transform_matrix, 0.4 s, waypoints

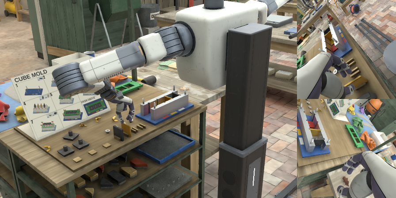R 396 -378 202, 0 0 -100, 74 67 0, 36, tips 15 21 124, 24 72 125, 6 73 125, -10 40 66, -21 39 60. L 367 196 94, 0 0 -100, -3 100 0, 24, tips 15 -28 124, 24 -66 126, 6 -67 125, -10 -40 66, -22 -39 60. Base. Camera -837 1092 861, 69 -59 -41, -67 -75 -4
right matrix: -0.669 0.743 -0.002 0.396 0.743 0.669 0.003 -0.378 0.004 0.000 -1.000 0.202; gripper: 0.036; thumb: 0.015 0.021 0.124; index: 0.024 0.072 0.125; middle: 0.006 0.073 0.125; ring: -0.010 0.040 0.066; little: -0.021 0.039 0.060
left matrix: -1.000 -0.025 0.000 0.367 -0.025 1.000 -0.001 0.196 0.000 -0.001 -1.000 0.094; gripper: 0.024; thumb: 0.015 -0.028 0.124; index: 0.024 -0.066 0.126; middle: 0.006 -0.067 0.125; ring: -0.010 -0.040 0.066; little: -0.022 -0.039 0.060
base: 0.000 0.000 0.000

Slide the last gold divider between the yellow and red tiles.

right matrix: -0.669 0.743 -0.003 0.396 0.743 0.669 0.003 -0.378 0.004 0.000 -1.000 0.202
left matrix: -1.000 -0.021 0.001 0.367 -0.021 1.000 0.000 0.196 -0.001 0.000 -1.000 0.061; ring: -0.010 -0.040 0.065; little: -0.021 -0.039 0.060
base: 0.000 0.001 0.000
